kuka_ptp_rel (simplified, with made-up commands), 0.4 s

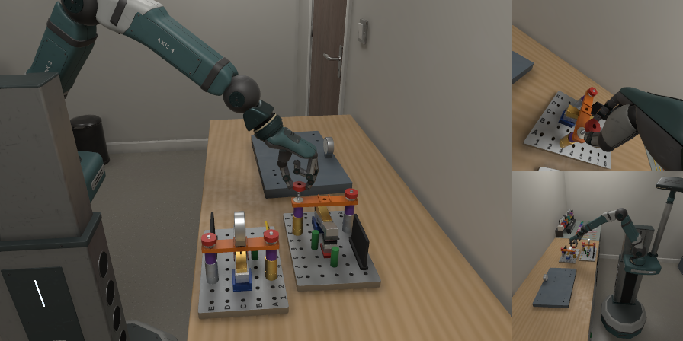R joints 107 28 97 15 0, -106 -602 153, -1 -4 -100, -29 -96 4, 12, tips 15 28 124, 15 66 125, 7 45 64. Torso joints 620. Base. Camera -880 -467 596, 88 -5 -46, -6 -100 -2

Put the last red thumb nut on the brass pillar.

PTP_REL {A1 0.04, A2 0.82, A3 0.17, A4 -0.55, A5 0.12}
GRIP(0.0)
